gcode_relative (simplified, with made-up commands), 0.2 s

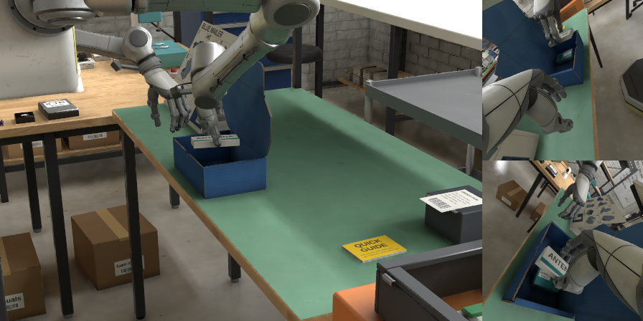R 465 105 903, 20 -4 -98, 15 99 -1, 38, tips 14 24 134, 25 78 135, 7 78 136, -11 46 60. L 426 375 864, 0 0 -100, -49 87 0, 49, tips 13 -18 134, 25 -83 135, 7 -83 135, -11 -84 131. Base. Camera -109 -1514 1477, 35 87 -35, 93 -37 -2

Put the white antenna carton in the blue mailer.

T1 G91 G1 X19.8 Y52.1 Z-3.9 A-0.3 B-0.2 C5.6 S23.4
T2 G91 G1 X0.0 Y0.0 Z0.0 A0.0 B0.0 C0.0 S49.2
